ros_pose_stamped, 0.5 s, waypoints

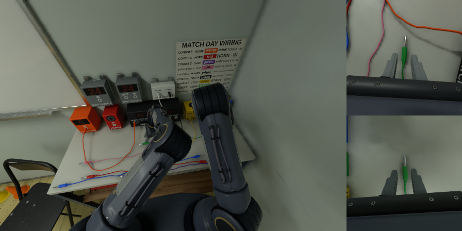R 503 -350 76, 3 -42 -91, -100 -9 1, 26. L 508 82 65, -6 42 -91, 99 13 0, 26. Base. Camera 54 -15 726, 68 -11 -72, -16 -99 0
right_pose: {position: {x: 0.5031, y: -0.3502, z: 0.0762}, orientation: {x: 0.722, y: -0.657, z: 0.159, w: 0.148}}
right_gripper: {position: 0.0265}
left_pose: {position: {x: 0.5082, y: 0.0818, z: 0.0652}, orientation: {x: -0.644, y: -0.734, z: -0.141, w: 0.162}}
left_gripper: {position: 0.0265}
base: {forward: 0.0000, left: 0.0000, turn_left: 0.000}

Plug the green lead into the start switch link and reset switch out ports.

right_pose: {position: {x: 0.5023, y: -0.3501, z: 0.0654}, orientation: {x: 0.706, y: -0.674, z: 0.157, w: 0.150}}
left_pose: {position: {x: 0.5086, y: 0.0823, z: 0.0657}, orientation: {x: -0.645, y: -0.733, z: -0.141, w: 0.161}}
base: {forward: -0.0001, left: -0.0001, turn_left: 0.000}
